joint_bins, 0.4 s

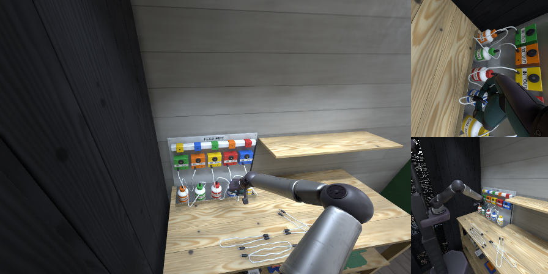R joints 58 61 57 96 -59 26 -48, 602 -140 201, 25 -39 -89, 53 82 -22, 2, tips 18 34 106, 19 57 109, 7 45 63, -10 43 55, -22 42 51. Torso joints 832. Base. Camera 33 140 926, 87 -11 -47, -13 -99 0

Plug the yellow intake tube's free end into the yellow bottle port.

158 177 168 104 125 122 44 0 128 128 128 128 128 128 128 128 128 128 128 128 128 128 128 128 128 128 128
